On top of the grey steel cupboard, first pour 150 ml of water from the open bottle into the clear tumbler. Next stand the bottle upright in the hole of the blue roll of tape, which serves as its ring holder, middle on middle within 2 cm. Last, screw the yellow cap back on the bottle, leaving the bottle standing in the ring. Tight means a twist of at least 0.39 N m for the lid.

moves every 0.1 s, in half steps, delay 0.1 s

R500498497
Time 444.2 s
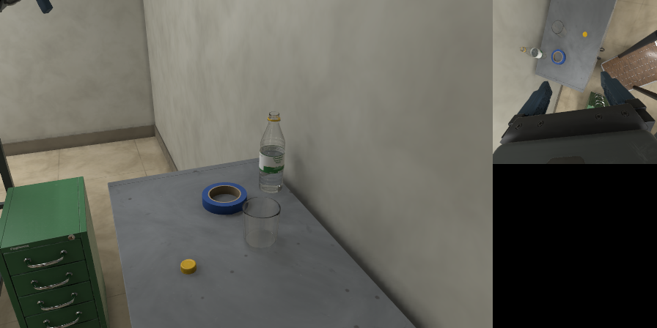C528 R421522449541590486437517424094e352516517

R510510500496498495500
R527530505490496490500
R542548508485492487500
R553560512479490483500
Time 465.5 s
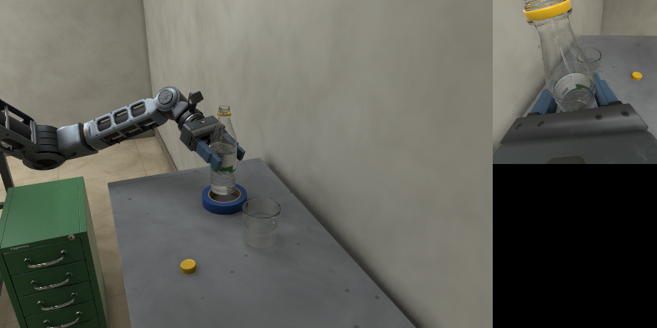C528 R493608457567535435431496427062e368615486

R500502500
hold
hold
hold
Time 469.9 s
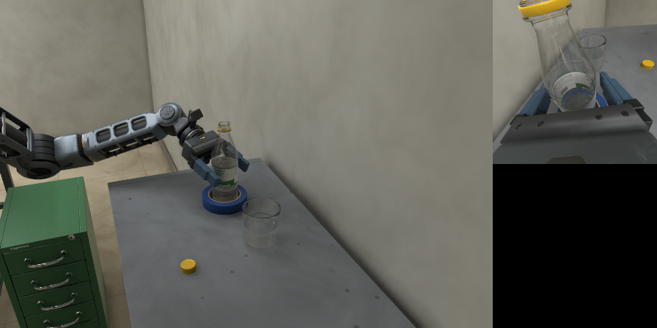C528 R493618459569534436432500426090e367619482

R478490514503502500503
R456482535504502502500
R444474549504500502500
R437470549504500505468
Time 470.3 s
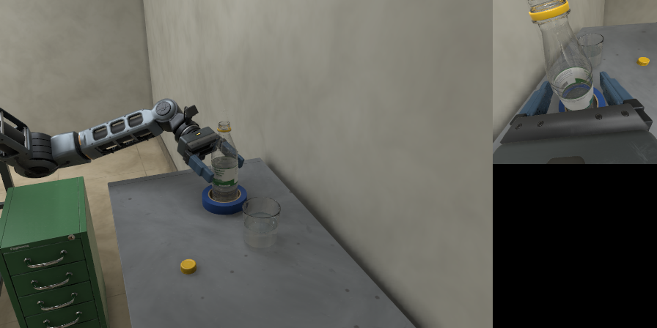C528 R490617462569535436432500427090e363619484

R431470526507494512500
R431472493512486521500
R439480454517480528500e461498505
R448486427519476534500e481496505
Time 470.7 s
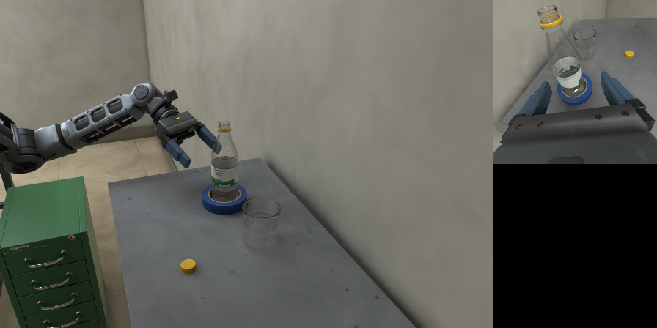C528 R474611469568545442436499423091e352617487

R453490415518474536500
R453490415518474536500
R453490415518474536500
R455490413518472536500e581468523
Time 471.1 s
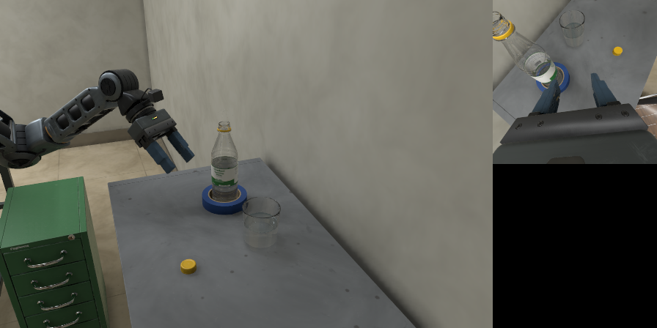C528 R463609452562570464453496412058e352615490

R466498412517470535500e612462516
R481508411516470536500e635432523
R499518417511472537500e642414519
R513526426508474532500e634416499
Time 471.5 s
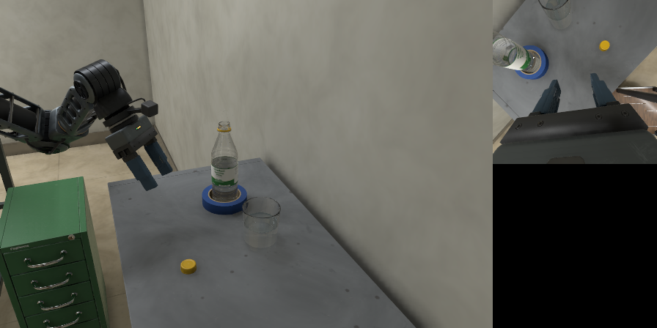C528 R455609433545588487475499403058e376604495

R527532433505478529500e619420490
R537536440501480527500e606416486
R542538444500480526500e597416477
R542538447500480523500e586440461
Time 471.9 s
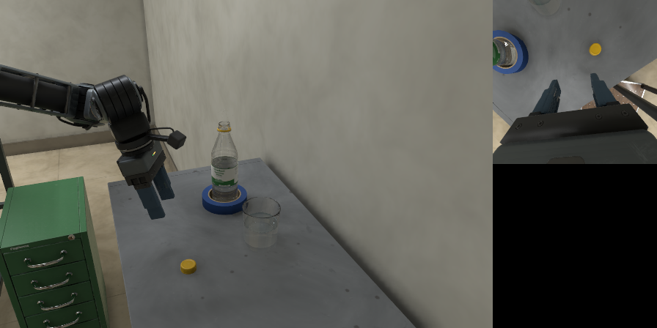C528 R461617418524597498492499400058e403585493

R542536447500482523500
R539534449499484521500
R532526457501486517500
R524518469501490512500
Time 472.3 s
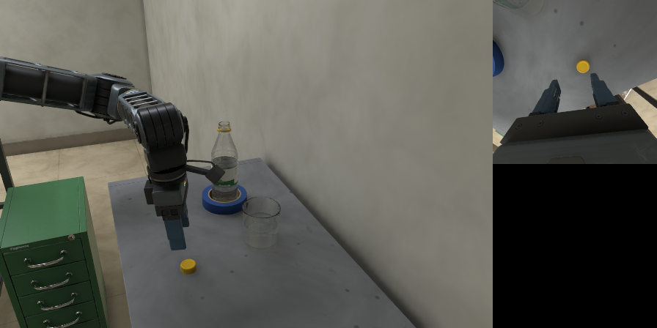C528 R470626407506600500507500400058e420578482

R512508483499494506500
hold
hold
hold
